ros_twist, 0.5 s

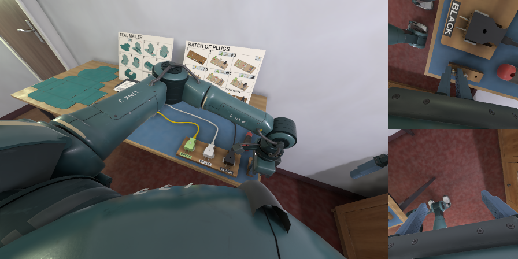R 400 -386 132, 0 0 -100, -14 -99 0, 110. L 369 -87 30, 0 -1 -100, 100 10 0, 11. Base. Head 23 49. Camera 101 30 482, 61 26 -75, 39 -92 0

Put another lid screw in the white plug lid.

right_twist: {linear: {x: 0.000, y: 0.000, z: 0.000}, angular: {x: 0.00, y: 0.00, z: 0.00}}
right_gripper: {position: 0.110}
left_twist: {linear: {x: 0.000, y: 0.001, z: 0.022}, angular: {x: 0.00, y: 0.00, z: 0.00}}
left_gripper: {position: 0.000}
cmd_vel: {linear: {x: 0.000, y: 0.000}, angular: {z: 0.000}}
head: {pan: 0.00, tilt: 0.00}
